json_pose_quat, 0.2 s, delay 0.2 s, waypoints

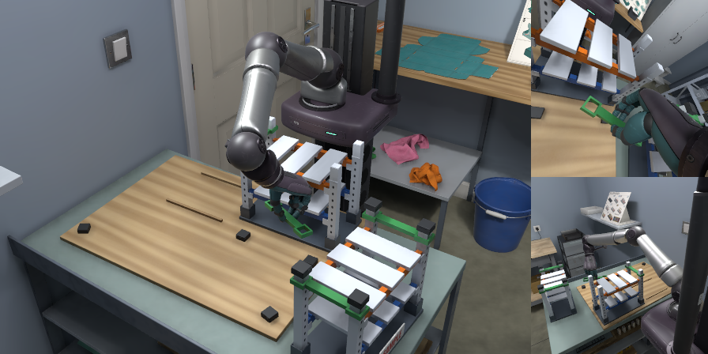R 573 209 168, 2 0 -100, -93 37 -2, 13, tips 15 32 124, 24 61 125, 6 60 125, -10 41 57, -22 41 52. Base. Camera 1461 785 969, -68 -49 -55, -57 82 -2
{"arm": {"position": [0.573, 0.209, 0.168], "rotation": [0.012, -0.563, 0.827, -0.005], "gripper": 0.013, "thumb": [0.015, 0.032, 0.124], "index": [0.024, 0.061, 0.125], "middle": [0.006, 0.060, 0.125], "ring": [-0.010, 0.041, 0.057], "little": [-0.022, 0.041, 0.052]}, "base": [0.000, 0.000, 0.000]}

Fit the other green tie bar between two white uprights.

{"arm": {"position": [0.539, 0.223, 0.248], "rotation": [0.010, -0.403, 0.915, -0.009], "gripper": 0.001, "thumb": [0.016, 0.045, 0.120], "index": [0.023, 0.055, 0.123], "middle": [0.005, 0.054, 0.123], "ring": [-0.010, 0.042, 0.057], "little": [-0.022, 0.042, 0.051]}}
